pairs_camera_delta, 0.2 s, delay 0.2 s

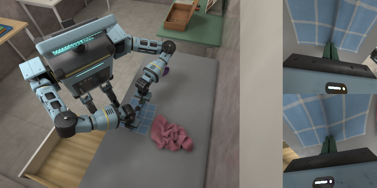R -66 222 1016, 5 58 82, 92 30 -26, 2. L 15 58 1125, 4 56 83, -92 -30 25, 2. Base. Camera 1792, -4 -57 -82

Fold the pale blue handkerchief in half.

R: position x=-11 y=-20 z=-68 rotation rx=-0.1 ry=+0.9 rz=+0.6 grip=+1 | L: position x=-5 y=-17 z=-69 rotation rx=-0.1 ry=+0.9 rz=+0.6 grip=+1 | base forward=+0 left=+0 turn_left=+0.0
